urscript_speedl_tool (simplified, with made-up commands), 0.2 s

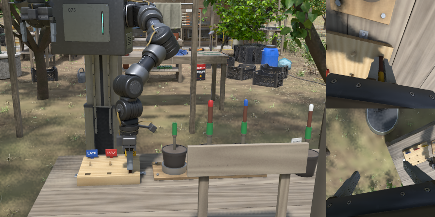R -493 102 1440, 0 100 0, 99 0 -13, 110. L -116 527 1169, 0 100 -3, 8 -3 -100, 11. Base. Camera 588, 0 26 97, 100 0 0

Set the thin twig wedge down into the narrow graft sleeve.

right: speedl(in_tool([0.000, 0.000, 0.000, 0.00, 0.00, 0.00]), a=5)
right: rq_move(0)
left: speedl(in_tool([-0.001, 0.003, -0.017, 0.00, 0.00, 0.00]), a=5)
left: rq_move(236)
set_base([0.000, 0.000, 0.00])
